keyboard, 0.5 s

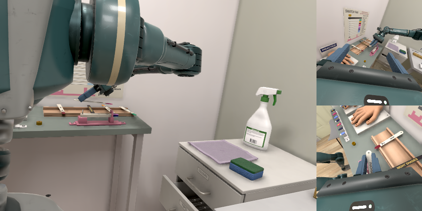R -262 225 970, -76 65 -10, -13 0 99, 15. L -519 46 741, 62 18 77, 78 -4 -62, 110. Camera 318, 3 22 98, 99 -13 0

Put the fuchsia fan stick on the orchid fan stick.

R> d32 f18 s22 q16 x6
